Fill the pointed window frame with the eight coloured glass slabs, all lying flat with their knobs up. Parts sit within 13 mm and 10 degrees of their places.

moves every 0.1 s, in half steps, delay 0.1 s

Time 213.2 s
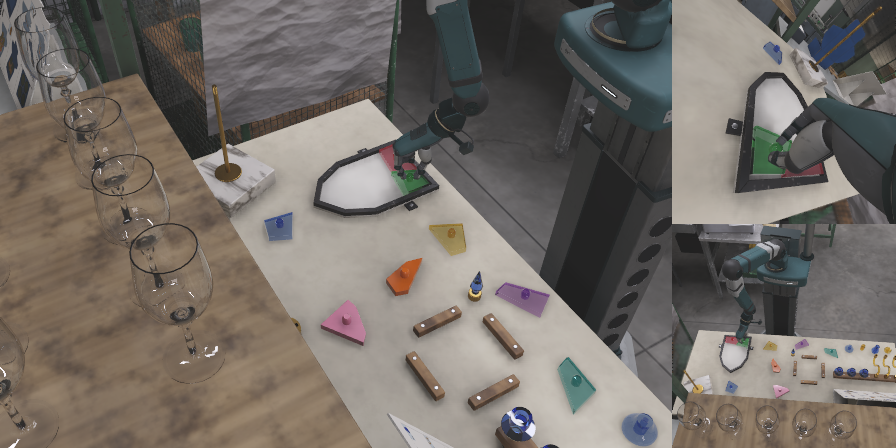C546 R537777551500600503400500504006t515531624i516558626m507545563e548638553

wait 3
Rt501506499i501495499
Rt501500500i500500501
Rt500498500i500502500
Rt500496500i500504499
hold
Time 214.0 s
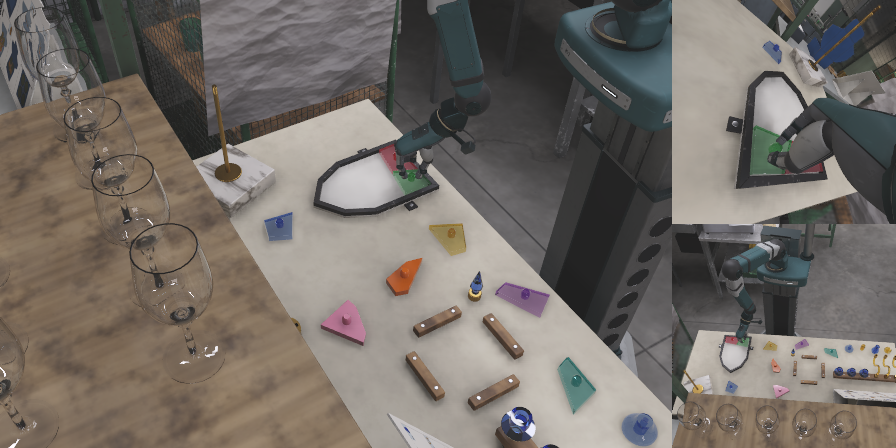C546 R538777551500600503400500504009t515529624i516560626m507545563e548638554

Ri499503500
Rt500501500i499504500m500499505
Rt500502500m500499504
R500492500t500498500i500505500m500499508
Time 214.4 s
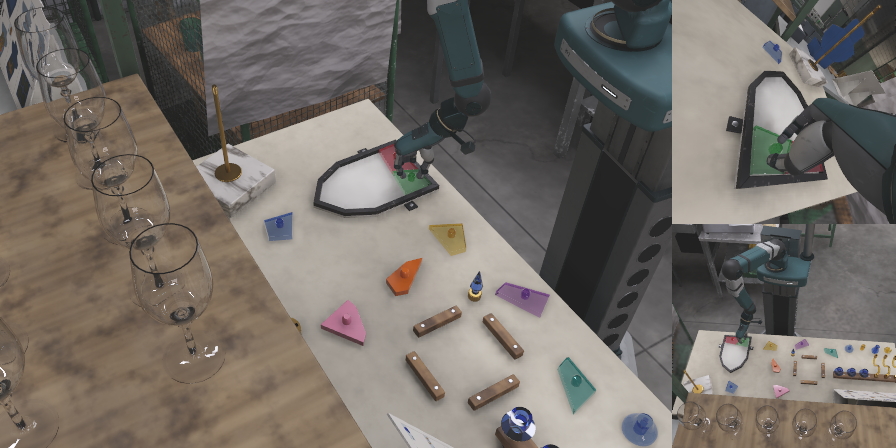C546 R538777551500600503400500504013t515527624i515565626m507544565e548638554

R500478500
R499464485496502499500
R496456462488504499500t500499500m499500502
R492458435482508500500m499500502
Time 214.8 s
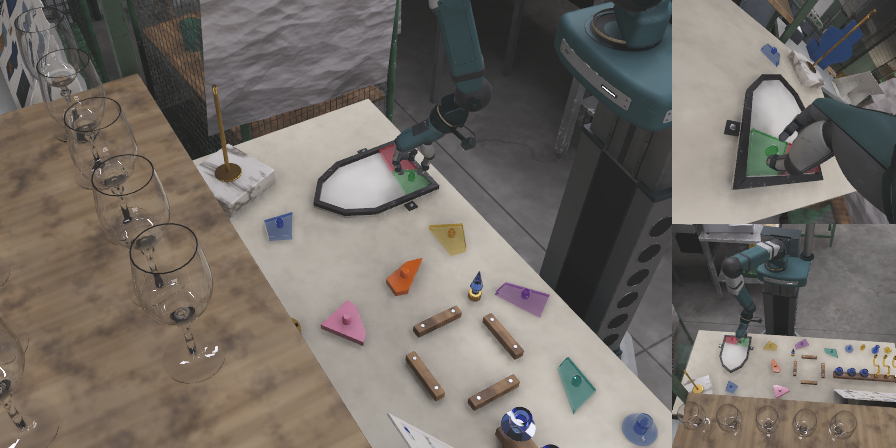C546 R537772549500600501400500505017t515525624i515569626m507543571e549631551

R488468415475510503500m500500502
R488480405473510502500m500500502
R489488401470510504500
R489492401468512505500
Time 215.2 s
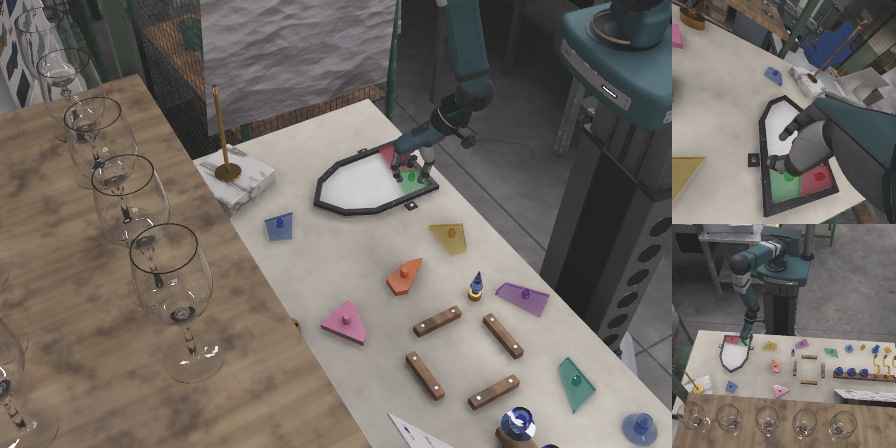C546 R535766532498599484401500512017t515525624i515569626m506543573e551627537

R491496404466514505500
R490502406464514506500
R491508410461514508500
R493512410459514509500
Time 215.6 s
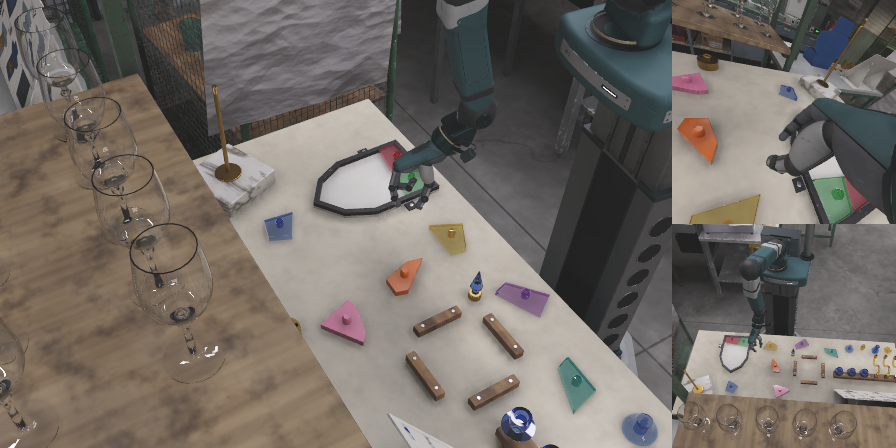C546 R532765512491592462402500522017t515525624i515569626m506543574e552632524

R493514410456514513500
R493518412456510513500
R492520416461506512500
R493518431474500508500
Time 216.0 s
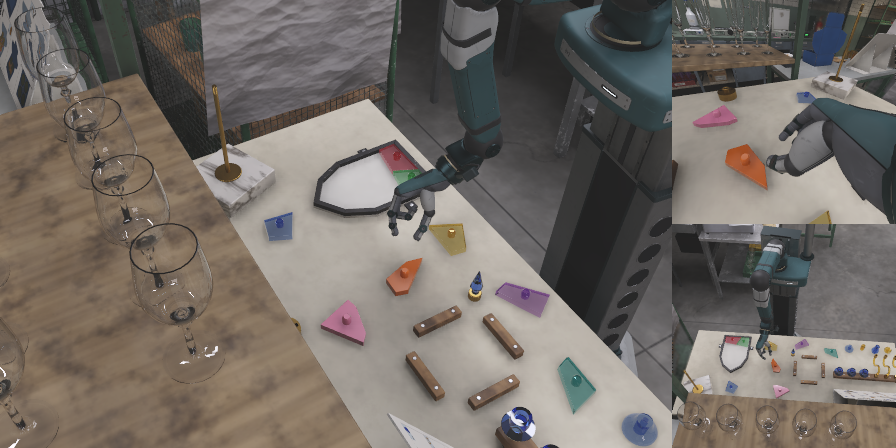C546 R530768493480576438405500530017t515525624i515569626m506543574e554645512

R495514450487496505500
R496510470496496501500
R499504485
hold
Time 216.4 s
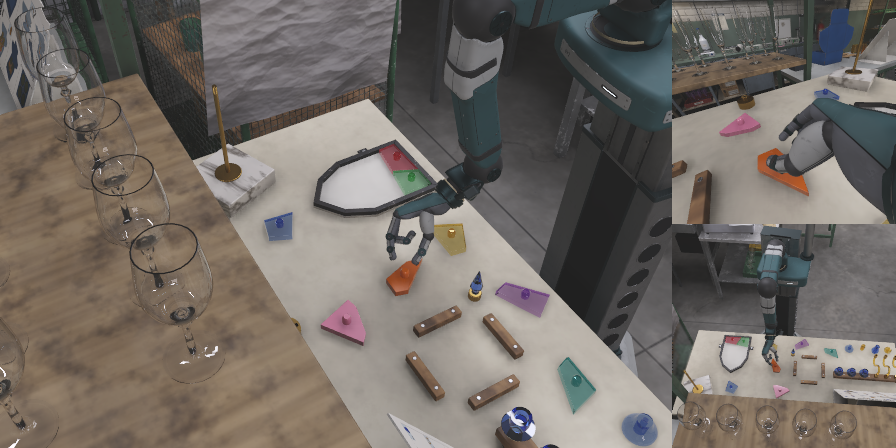C546 R529770483480569431404500528017t515525624i515569626m506543574e555649507

R500500500
hold
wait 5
R500506500502498500500
R500514498506496499500
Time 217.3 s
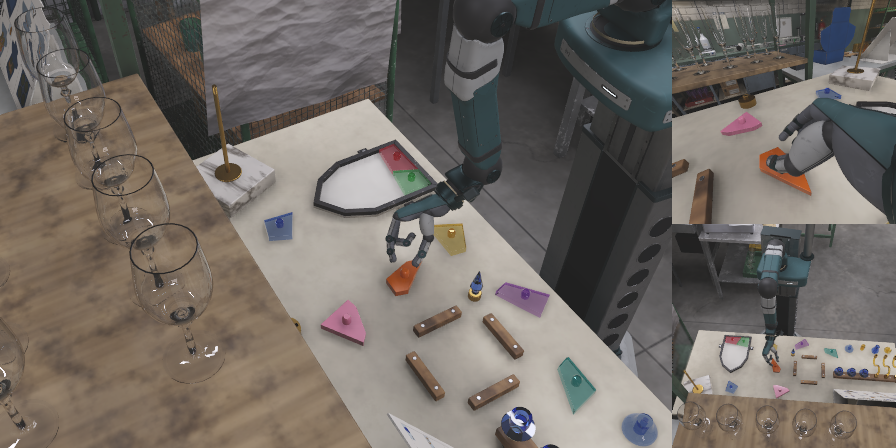C546 R529771483480569431404500528017t515525624i515569626m506543574e555649507

R500526498509494498500
R500534498511494498500
R500532500507496497500
R500524500t500501500i500498500
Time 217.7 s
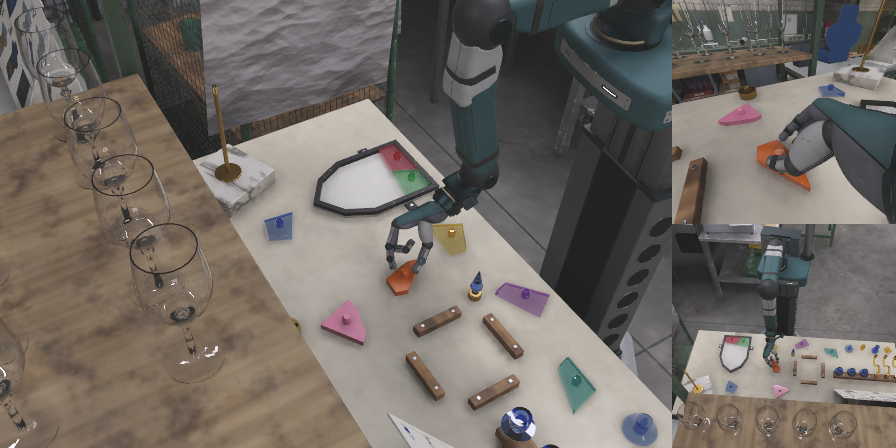C546 R529777483483574435403500524017t515525624i515569626m506543574e555653507

R500514500t500505499i500494499
Rt500505500i500494500
R500502502i500495500
Rt500498500i500496500
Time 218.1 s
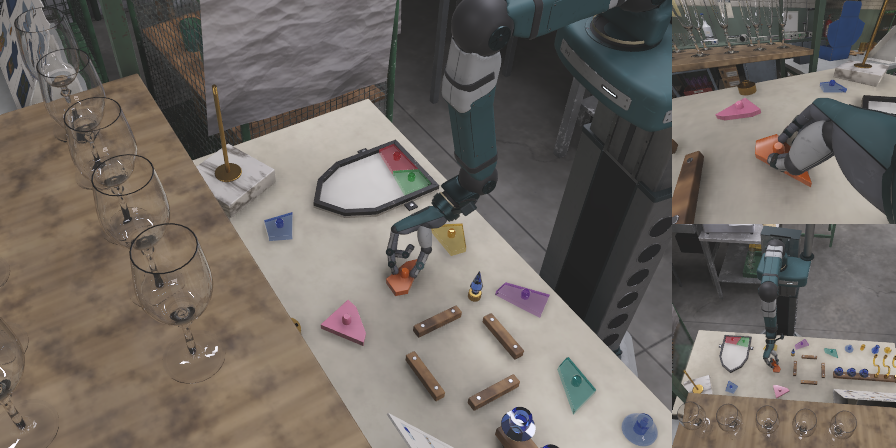C546 R529779483484574435403500524011t515528624i515564626m506543574e555655507

Ri500494500
Ri500494500
Ri501495500
Rt500502500i500497499
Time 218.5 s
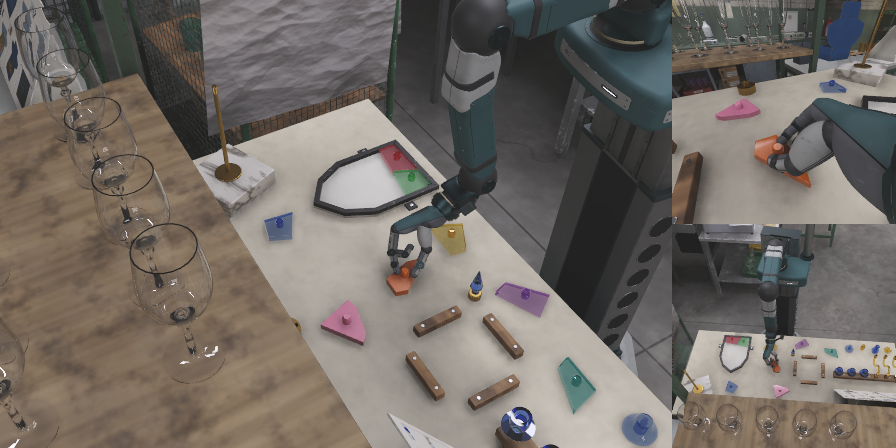C546 R529779483484574435403500524010t515525624i516558626m506543574e555655507

Rt501507499i501495498m500500499
Rm500500497
Rt500506499
R500500500m500500497
Rt500505499m500500497
R500498500m500500497
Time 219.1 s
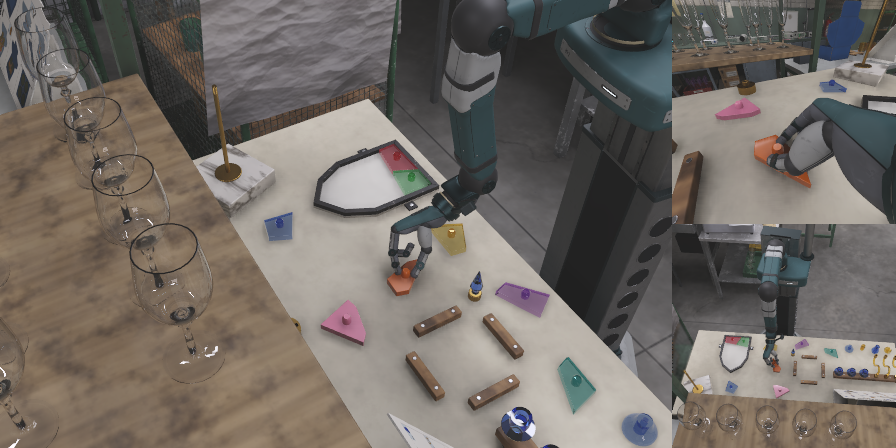C546 R529779483484574435403500524010t515526624i516558625m506543570e555655507

R500496500506496499500
R498496500513492499500
R497496497523484497500t501506499m500501499
R497494495534476495500
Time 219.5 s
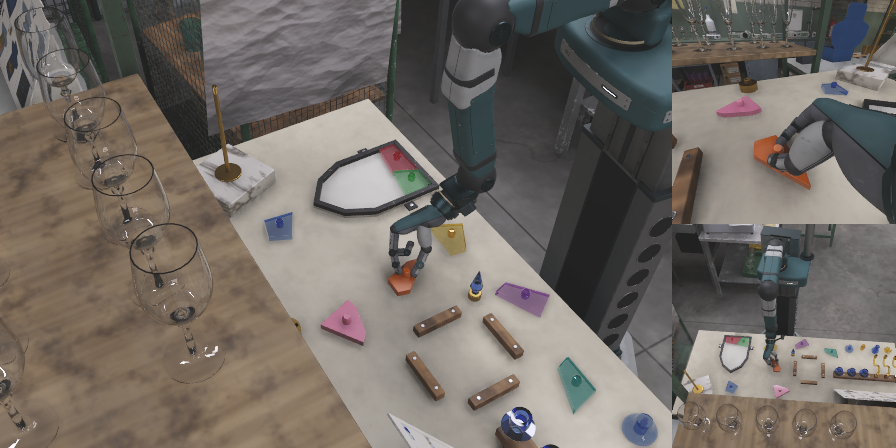C546 R529779483488580441402499519008t515527624i516557625m506544568e555651507

R495494493544466495500i501495499
R496494491550456497500t500506499i501494498m500500499
R496494489549450501500t500507499i501493498m500500498
R498494489548446507500t500508498i501492497m500500497
